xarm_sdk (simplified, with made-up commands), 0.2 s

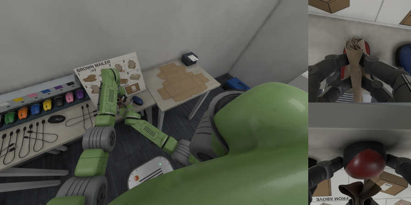R 573 -27 812, 82 7 -57, -9 100 0, 49, tips 18 -26 144, 18 39 149, -18 95 135, -18 -71 147. L 597 -27 856, 11 0 -99, 12 -99 1, 1, tips 19 1 147, 18 -16 146, -18 -12 147, -18 6 147. Base. Camera 96 -33 1488, 49 -26 -83, -46 -89 0
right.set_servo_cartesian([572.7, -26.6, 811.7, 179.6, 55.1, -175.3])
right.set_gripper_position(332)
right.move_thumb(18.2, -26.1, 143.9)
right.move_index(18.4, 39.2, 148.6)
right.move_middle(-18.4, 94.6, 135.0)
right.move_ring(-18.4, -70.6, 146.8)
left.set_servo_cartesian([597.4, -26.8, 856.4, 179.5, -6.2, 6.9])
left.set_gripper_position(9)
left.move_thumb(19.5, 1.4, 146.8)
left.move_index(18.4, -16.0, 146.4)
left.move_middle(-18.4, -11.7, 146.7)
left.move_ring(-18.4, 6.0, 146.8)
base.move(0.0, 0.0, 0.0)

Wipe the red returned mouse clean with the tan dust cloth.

right.set_servo_cartesian([572.8, -26.5, 811.1, 179.8, 55.0, -175.1])
right.set_gripper_position(233)
right.move_thumb(18.2, -10.6, 138.5)
right.move_index(18.4, 18.5, 145.5)
right.move_middle(-18.4, 94.4, 135.2)
right.move_ring(-18.4, -70.5, 146.9)
left.set_servo_cartesian([595.5, -23.0, 843.4, 179.6, -9.0, 4.0])
left.set_gripper_position(0)
left.move_thumb(18.4, -21.5, 132.9)
left.move_index(18.4, 17.0, 129.4)
left.move_middle(-18.4, 21.3, 127.7)
left.move_ring(-18.4, -27.0, 125.9)
base.move(0.1, 0.2, 0.0)
